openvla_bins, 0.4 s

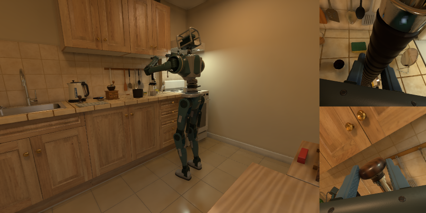R 109 -706 1966, -88 -23 42, 40 12 91, 49. L -107 -504 1937, -31 43 85, 92 -11 38, 29. Base. Camera 1152, -3 -98 -20

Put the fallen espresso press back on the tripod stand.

128 128 128 128 128 128 90 128 128 128 129 156 135 25 128 128 128
